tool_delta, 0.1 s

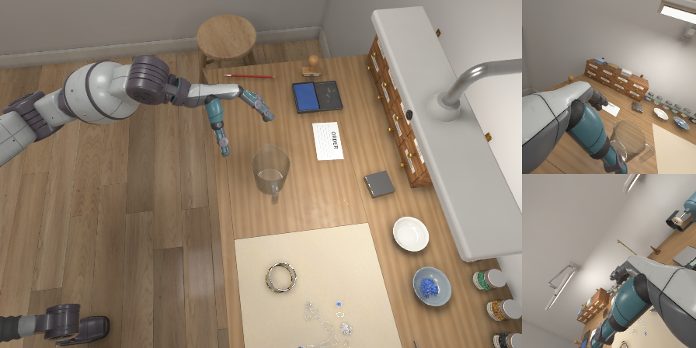R 10 542 -214, 13 8 99, 99 4 -13, 119, tips 21 -14 152, 30 130 154, 6 130 155. L -33 709 443, 53 65 -54, -72 0 -70, 119, tips 21 14 152, 30 -130 153, 6 -130 155. Camera 871, 0 91 42, 100 0 0

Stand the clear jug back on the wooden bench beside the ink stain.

R500500500 L506500469500500500500t500500501i500499500m500500500
